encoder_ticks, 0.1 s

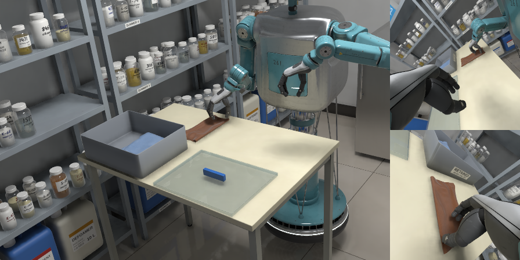R joints -6 13 -20 142 -30 -108 57, 328 -255 45, 1 -1 -100, 68 -73 1, 48, tips 15 15 125, 21 78 126, 4 78 126. L joints 82 66 -61 126 102 -64 -13, 401 175 263, 3 -8 -100, -33 94 -9, 30, tips 15 -24 125, 21 -69 126, 4 -69 126. Torso joints 301. Base. Camera 1858 994 953, -66 -61 -44, -63 76 -12
1980,2193,1817,3662,1706,817,2694,48,15,15,125,21,78,126,4,78,126,2978,2804,1350,3478,3214,1319,1895,30,15,-24,125,21,-69,126,4,-69,126,301,0,0,2048

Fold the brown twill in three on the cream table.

1967,2178,1834,3672,1721,797,2698,49,15,15,125,21,80,126,4,79,126,2978,2804,1349,3478,3214,1320,1895,30,15,-25,125,21,-69,126,4,-69,126,301,0,0,2048
